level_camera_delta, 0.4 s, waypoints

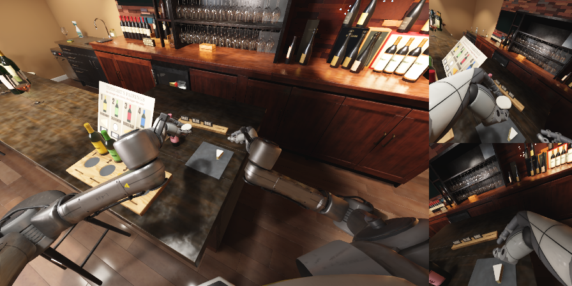R 78 463 521, -65 57 49, 61 1 80, 3, tips 16 36 134, 17 65 136, 7 47 80, -11 44 71. L -108 364 454, 65 55 52, 62 0 -78, 17, tips 15 -27 134, 16 -74 135, 7 -47 77, -11 -44 68. Base. Head -18 44. Camera 634, 0 69 72, 100 0 0

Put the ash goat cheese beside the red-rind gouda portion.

R500500500500500500501t500500500i500500500m500500500r500500499 L350500496499480501497t500498500i500501500m500500500r500500500 B500500500
